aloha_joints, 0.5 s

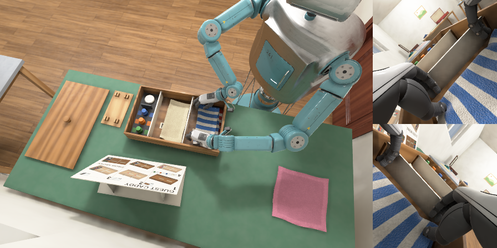R joints 94 3 -121 96 44 -97 137, 506 -59 53, 22 -14 -97, 82 -51 26, 23, tips 15 28 124, 21 66 126, 4 66 125. L joints 57 21 -49 67 70 -45 -31, 630 78 47, 16 -20 -97, -60 76 -26, 22, tips 15 -29 124, 21 -66 125, 4 -66 125. Torso joints 293. Base. Camera 792 357 1063, -15 -34 -93, -87 50 -4
[0.987, 0.374, -0.858, 1.176, 1.227, -0.792, -0.536, 0.23, 0.015, -0.029, 0.124, 0.021, -0.066, 0.125, 0.004, -0.066, 0.125, 1.647, 0.048, -2.110, 1.683, 0.768, -1.691, 2.396, 0.24, 0.015, 0.028, 0.124, 0.021, 0.066, 0.126, 0.004, 0.066, 0.125, 0.293, 0.000, 0.000, 0.000]

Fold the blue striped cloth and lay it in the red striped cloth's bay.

[0.987, 0.374, -0.858, 1.176, 1.227, -0.792, -0.536, 0.27, 0.015, -0.025, 0.125, 0.021, -0.066, 0.125, 0.004, -0.066, 0.125, 1.647, 0.048, -2.110, 1.682, 0.768, -1.691, 2.396, 0.25, 0.015, 0.027, 0.125, 0.021, 0.066, 0.125, 0.004, 0.067, 0.125, 0.293, 0.000, 0.000, 0.000]
